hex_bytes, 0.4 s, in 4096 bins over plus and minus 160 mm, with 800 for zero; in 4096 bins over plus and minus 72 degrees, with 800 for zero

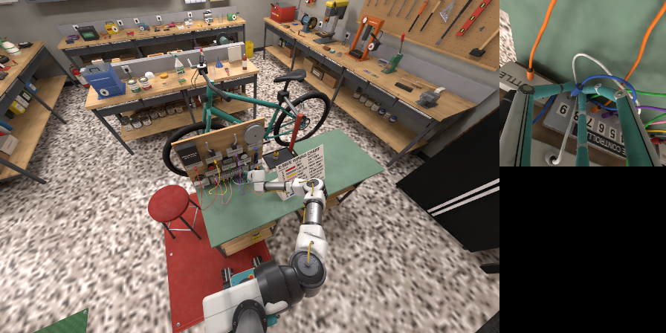R -25 1124 736, -25 81 53, -90 0 -44, 7, tips 0 -22 198, 3 2 200, -4 1 200. Base. Camera 1167, -1 80 59, 100 1 0

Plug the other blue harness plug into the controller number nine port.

7947FA847800800800D7B8008277F97DB7EC7E78257E67E7800800800
